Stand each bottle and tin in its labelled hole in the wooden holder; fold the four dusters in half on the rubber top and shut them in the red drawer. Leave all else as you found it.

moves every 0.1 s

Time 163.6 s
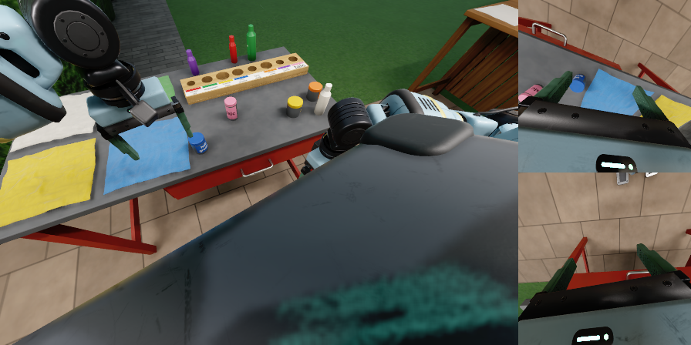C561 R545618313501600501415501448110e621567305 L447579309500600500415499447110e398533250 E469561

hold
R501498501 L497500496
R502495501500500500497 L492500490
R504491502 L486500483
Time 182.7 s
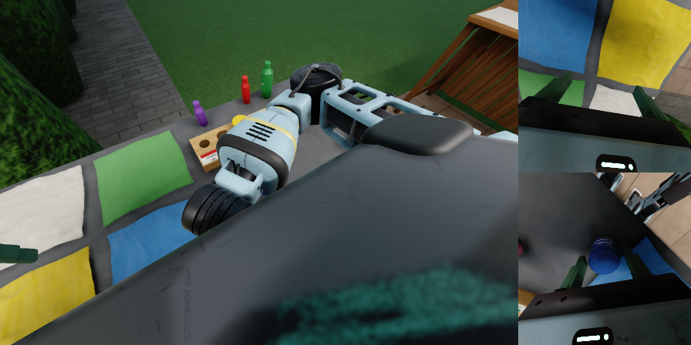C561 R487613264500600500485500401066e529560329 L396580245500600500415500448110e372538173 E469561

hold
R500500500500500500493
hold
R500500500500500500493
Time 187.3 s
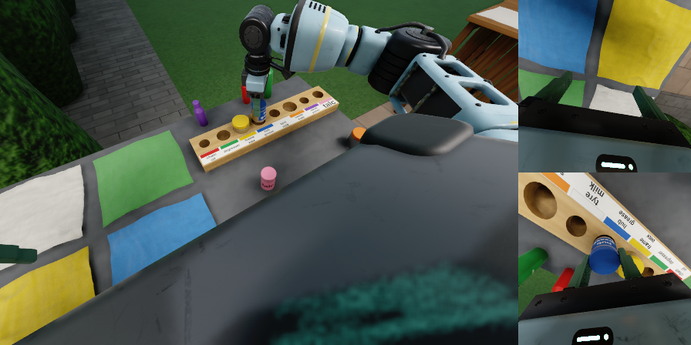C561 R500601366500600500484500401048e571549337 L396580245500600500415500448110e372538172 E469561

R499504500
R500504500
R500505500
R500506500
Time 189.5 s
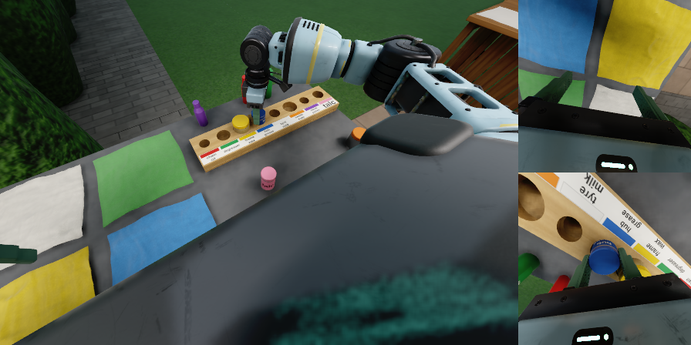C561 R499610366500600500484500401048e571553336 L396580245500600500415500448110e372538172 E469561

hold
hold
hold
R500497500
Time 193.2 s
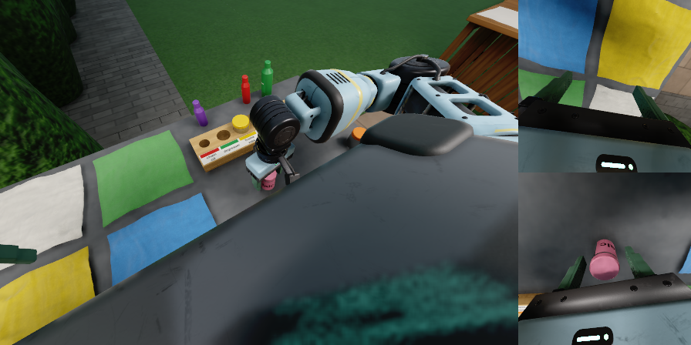C561 R506612306499600500425500434071e579558334 L396579245500600500415500448110e372538172 E469561

hold
hold
R500500500500500500493
hold
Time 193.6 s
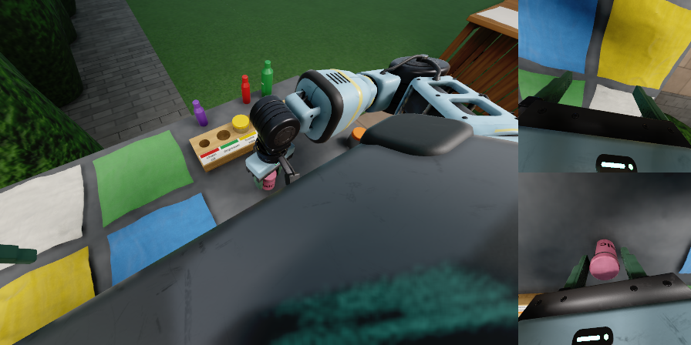C561 R506612306499600500425500434057e579558334 L396579245500600500415500448110e372538172 E469561

R500500500500500500493
hold
R500500500500500500493
hold
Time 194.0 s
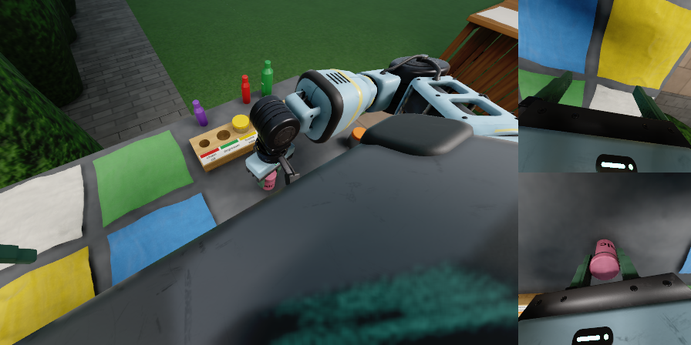C561 R506612306499600500425500434043e579558334 L396579245500600500415500448110e372538172 E469561

R500500500500500500493
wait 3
R500500500500500500493
hold
hold
R500492500
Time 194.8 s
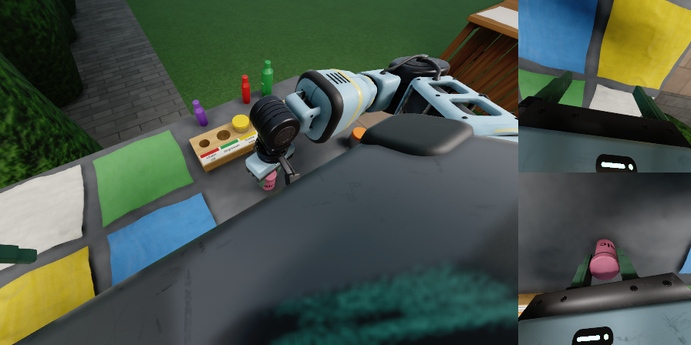C561 R506611306500600500425500434041e579558334 L396579245500600500415500448110e372538172 E469561

R499482501
R499473503
R501467506
R507467516499502499500e510479501
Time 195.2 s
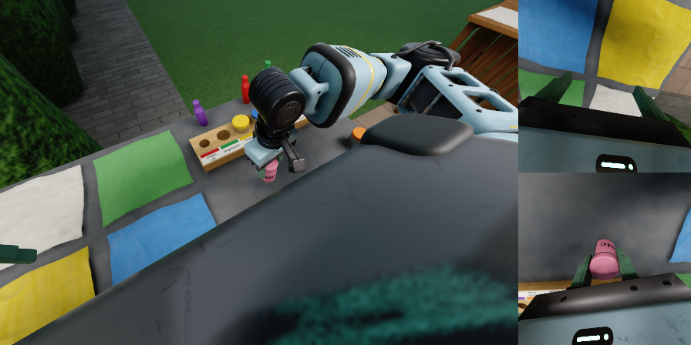C561 R507599308499600500425500434041e579553335 L396579245500600500415500448110e372538172 E469561

R513473528499503499500e520481497
R518485536500504500500e529487493
R522494540500504500500
R523499541500504500500
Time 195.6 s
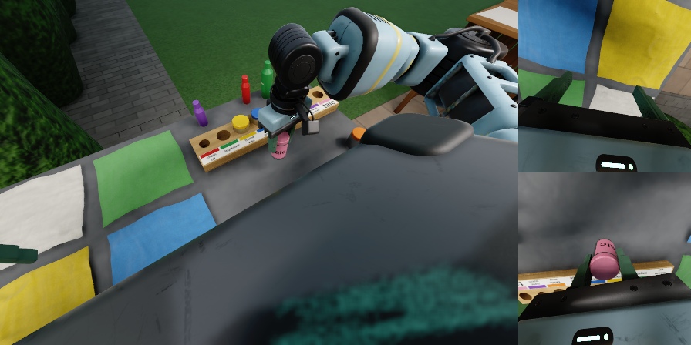C561 R515593324500600499421499439041e590547332 L396580245500600500415500448110e372538172 E469561

R523500542501504500500
R522500542501505500500
R523500542501505500500
R523501542500504500500
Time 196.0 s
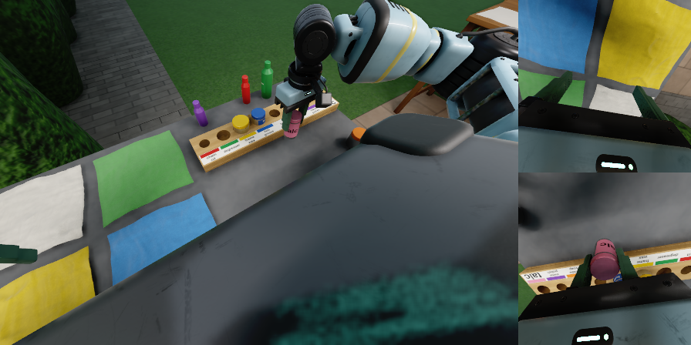C561 R526593343500600499417499444041e600546328 L396580245500600500415500448110e372538172 E469561

R522500542500504500500
R522500541501505500500
R522500541501505499500e506496497
R523500542501504499500e501495500
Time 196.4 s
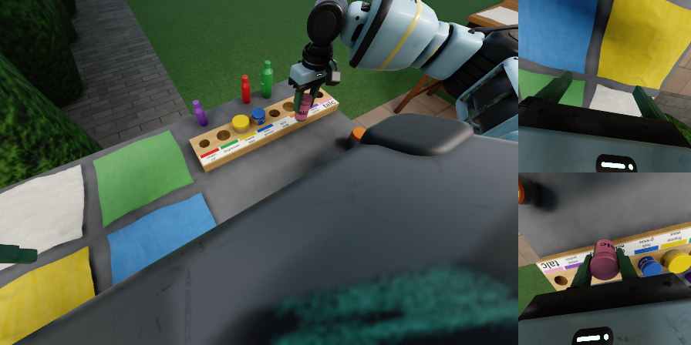C561 R534593359500600499414499450041e604545326 L396580245500600500415500448110e372538172 E469561

R522499542501504500500
R523500541501505500500
R523500541501505500500
R522500541500504500500
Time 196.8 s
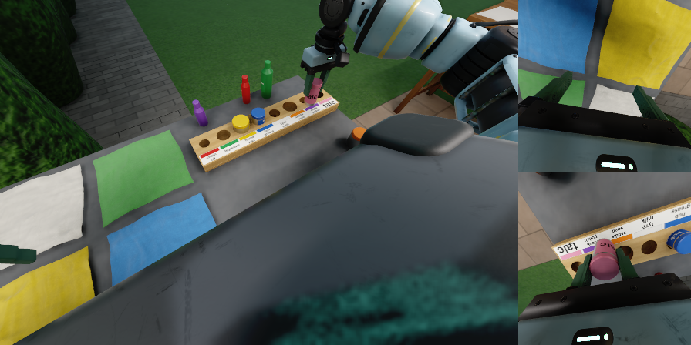C561 R545593377500600499410499456041e603545327 L396579245500600500415500448110e372538172 E469561

R522499542500504499500
R523499543501504499500
R522501541501504500500
R517508532501504500500
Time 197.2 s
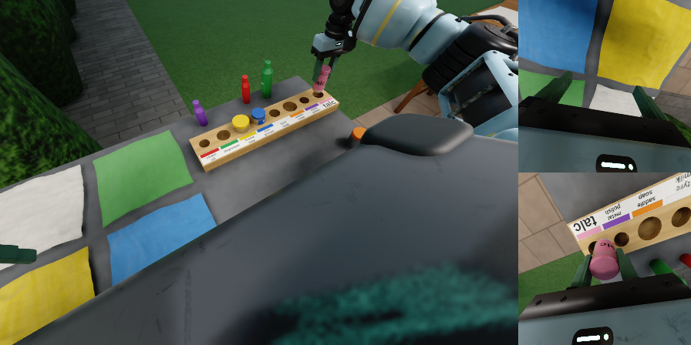C561 R556594397499600499407499462041e595545330 L396579245500600500415500448110e372538172 E469561

R511514522
R505517511e492502503
R501515504
R499508500
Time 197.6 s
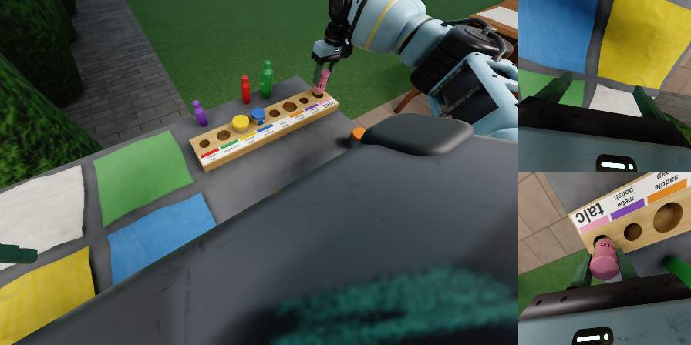C561 R558600402500600499407500463041e591546332 L396580245500600500415500448110e372538172 E469561

hold
hold
R499500500500501500500
hold
R500500500
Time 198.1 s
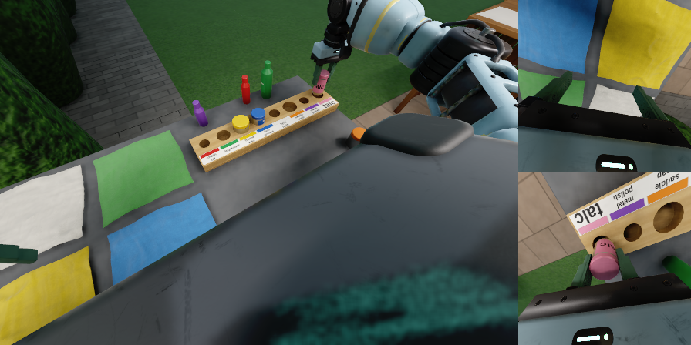C561 R558601401500600500407500464041e591547332 L396580245500600500415500448110e372538172 E469561

hold
R502501500
R503502500
R502503500
R501503500
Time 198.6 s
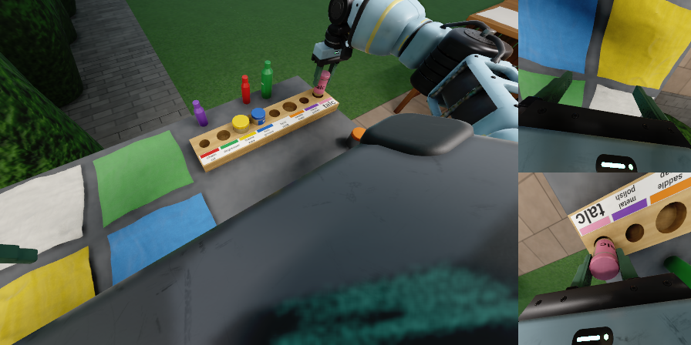C561 R559602401500600500407500464041e591547332 L396580245500600500415500448110e372538172 E469561

R500503500
R500504500
R500506500
R500506500
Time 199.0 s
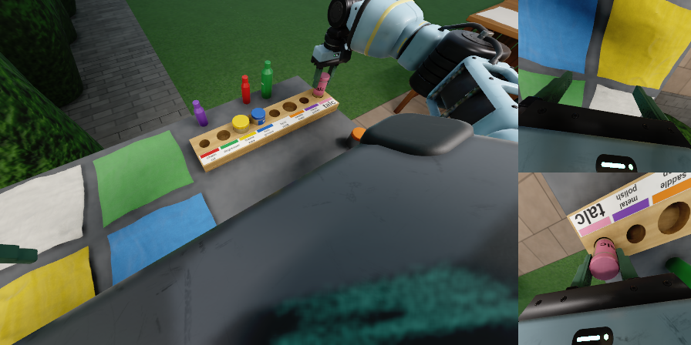C561 R559604401500600500407500464041e591548332 L396580245500600500415500448110e372538172 E469561

R500505500
R500505500
R500506500
R500506500
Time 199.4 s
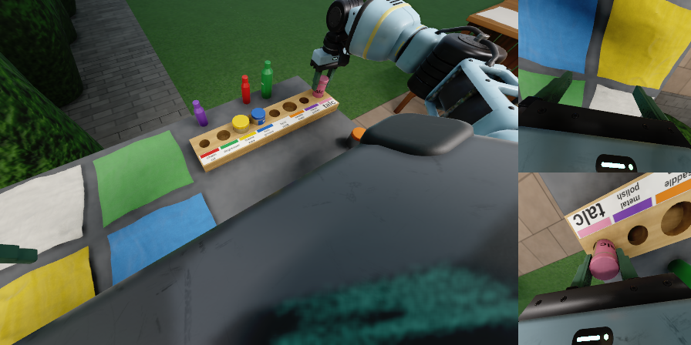C561 R559606402500600500407500464041e591549332 L396580245500600500415500448110e372538172 E469561

R500505500
R500505500
R500505500
R500505500
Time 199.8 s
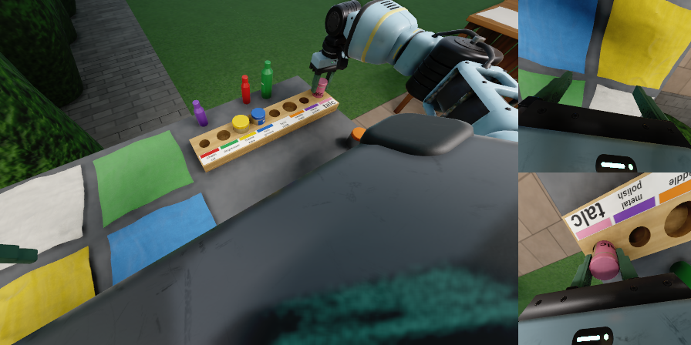C561 R559609402500600500407500464041e591550332 L396580245500600500415500448110e372538172 E469561

R500505500
R500505500
R500500500
hold
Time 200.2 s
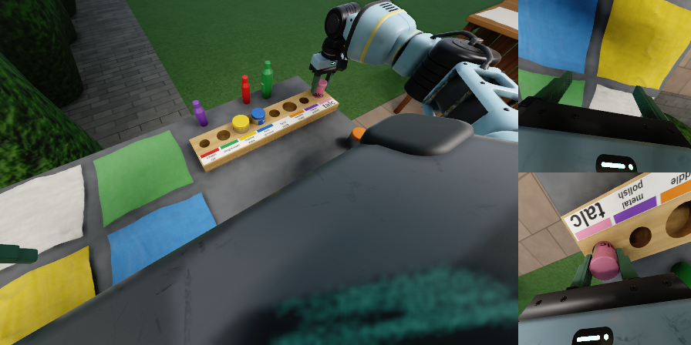C561 R559609402500600500407500464041e591550332 L396580245500600500415500448110e372538173 E469561

hold
hold
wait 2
R500500500500500500517
hold
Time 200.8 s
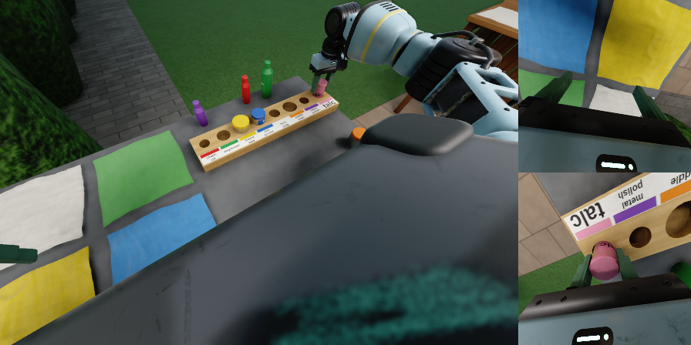C561 R559609402500600500407500464041e591550332 L396580245500600500415500448110e372538172 E469561

hold
hold
hold
R500493500
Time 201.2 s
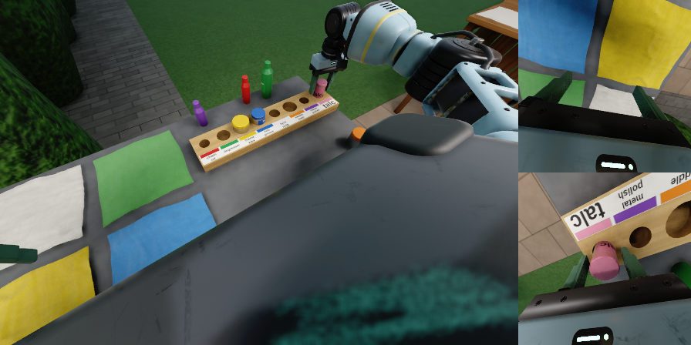C561 R559609402500600500407500464058e591550332 L396580245500600500415500448110e372538172 E469561

R500484500
R500474500
R500467498500499500503
R505469486500497500500
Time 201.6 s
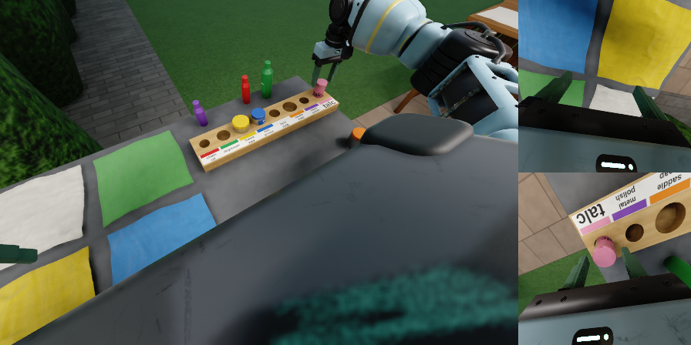C561 R559601401500600500407500464059e592547332 L396580245500600500415500448110e372538172 E469561

R513478471500494500504
R519489461500491500500
R520498456499490500504
R519503454499490500500
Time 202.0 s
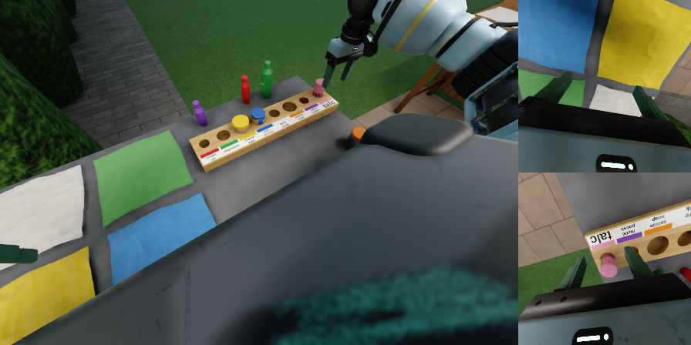C561 R564593389500600501411500454069e609545323 L396580245500600500415500448110e372538173 E469561

R519504453499489500504
R520504454499489501500
R520504453499490501504
R520504453499490500500
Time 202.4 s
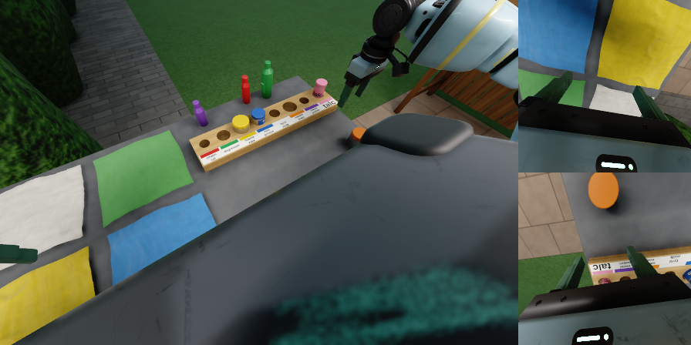C561 R574594366500600500421500439077e625541308 L396580245500600500415500448110e372538172 E469561

R520504454499489500503
R517506460499491501500e523489465
R514508468500493501500e516494471
R508511480500495500500
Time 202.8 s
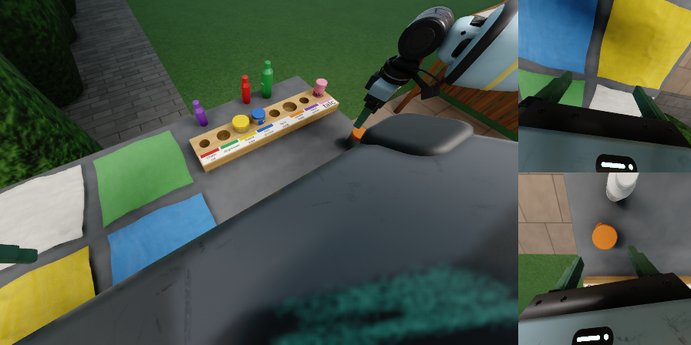C561 R582597349500600501430500429080e635536292 L396580245500600500415500448110e372538173 E469561

R503514492
R501511499
hold
R500501500
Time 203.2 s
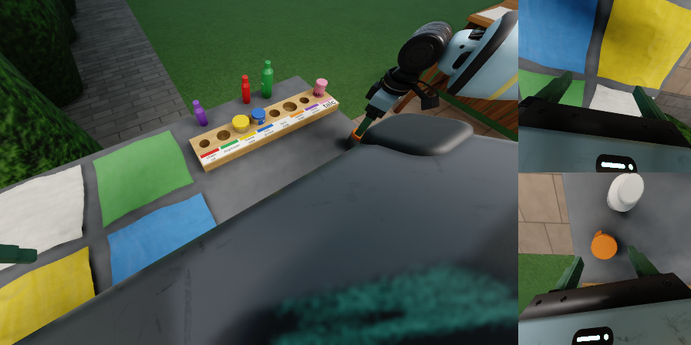C561 R583601347500600500431500428080e636536291 L396580245500600500415500448110e372538172 E469561

hold
hold
R500503500
R500508499500500500497
R501514499
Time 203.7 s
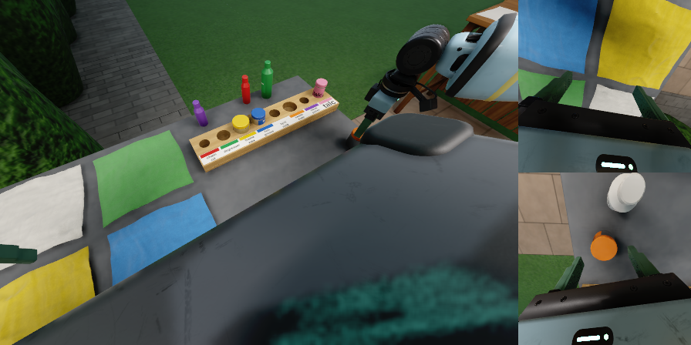C561 R583602347500600500431500428080e636536291 L396580245500600500415500448110e372538172 E469561

R501518499
R501519499499500500500
R500517500
R500514500
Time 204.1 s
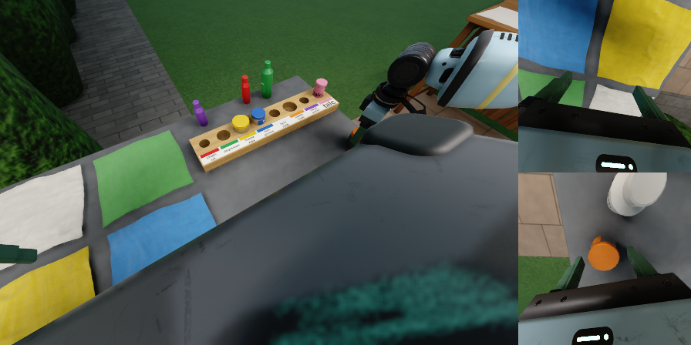C561 R583610346500600499431500428077e635536293 L396580245500600500415500448110e372538172 E469561

R500510500
R500505500
R500502500
hold
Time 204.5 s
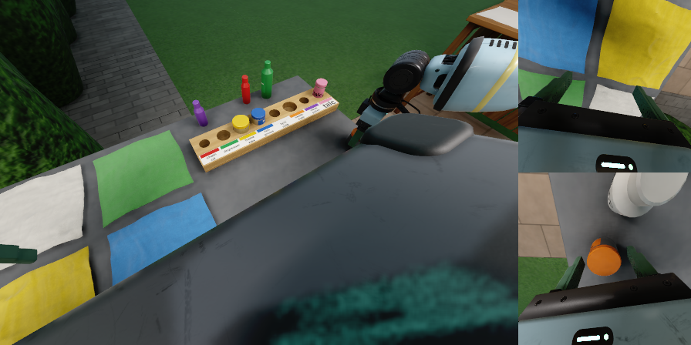C561 R583613346500600499431500428077e635537293 L396580245500600500415500448110e372538172 E469561

R500500500500500501493
hold
R500500500500500500493
R500500500500500500493
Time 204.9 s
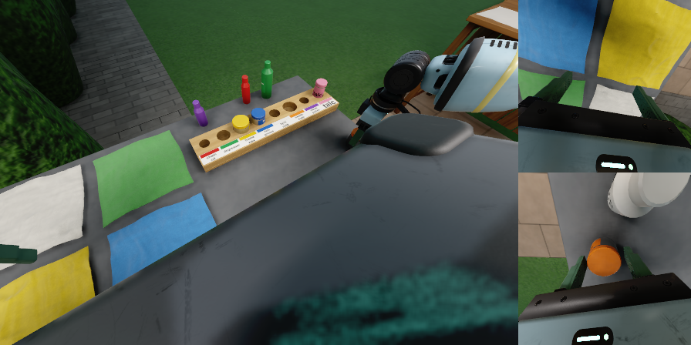C561 R583613346500600499431499428067e635537293 L396580245500600500415500448110e372538172 E469561

R500500500500500500493
R500500500500500500493
R500500500500500500493
R500500500500500500493
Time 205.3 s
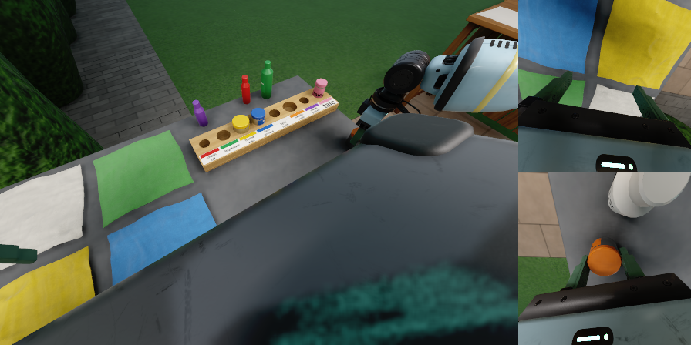C561 R583613346500600499431499428053e635536293 L396580245500600500415500448110e372538172 E469561

R500500500500500500493
hold
R500500500500500500493
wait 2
R500492500
R499483501
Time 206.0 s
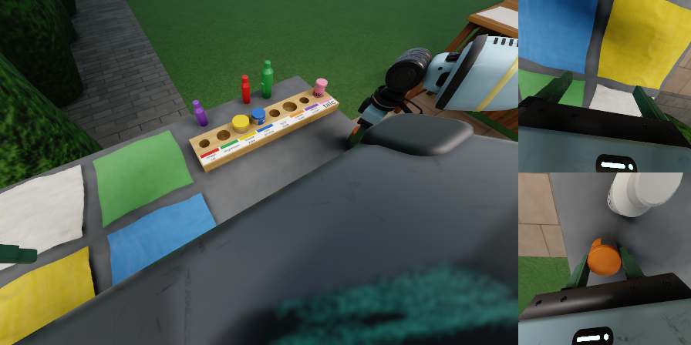C561 R583611346499600499431499428053e635536293 L396580245500600500415500448110e372538172 E469561

R498473502501501499500
R495467504
R485469512
R474476519
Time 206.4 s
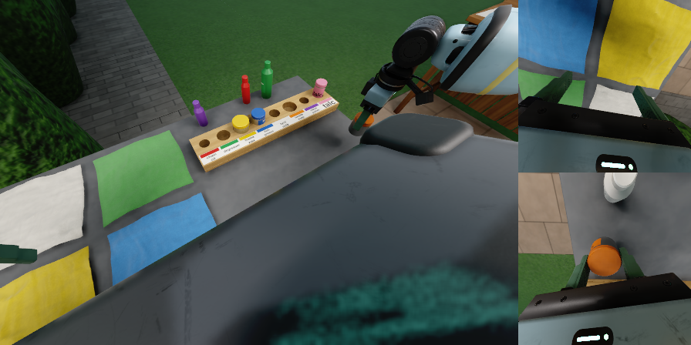C561 R578598350500600500430500428053e634536295 L396580245500600500415500448110e372538173 E469561

R466486524
R464494526
R462499526
R462500526e469510534
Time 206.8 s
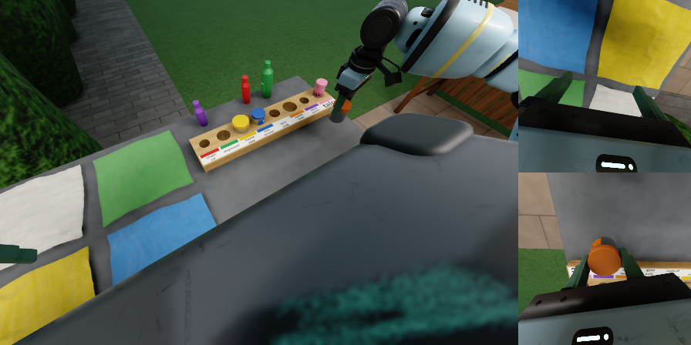C561 R562596361500600499430500428053e623542310 L396580245500600500415500448110e372538172 E469561

R463499526e468506531
R462499527
R463500526
R463499526
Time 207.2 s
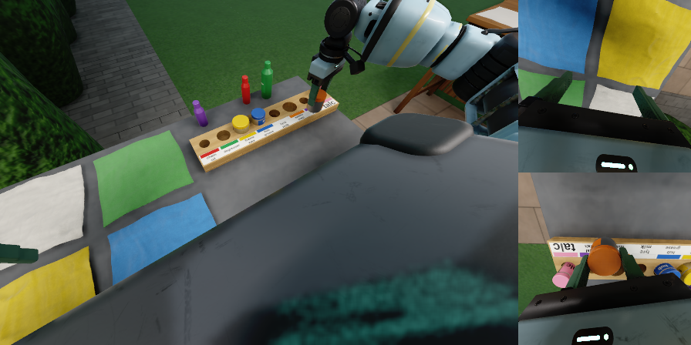C561 R548596371500600499430500428053e608545323 L396580245500600500415500448110e372538173 E469561

R462499526
R463500525
R469505521
R477510516501500500500e476501509
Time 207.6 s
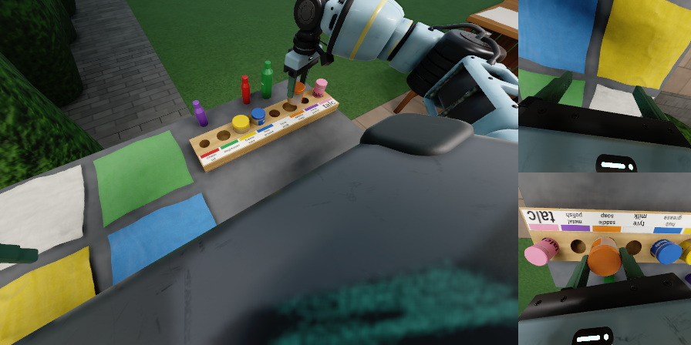C561 R531597383500600499430500428053e590548332 L396580245500600500415500448110e372538172 E469561

R489513508
R497513502
R501508500
R501503500
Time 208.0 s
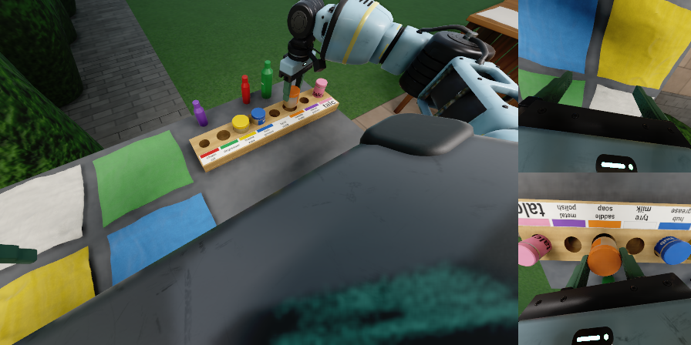C561 R529601384500600500430500428053e587549333 L396580245500600500415500448110e372538172 E469561

hold
hold
R500500499
R500502499
R500503499
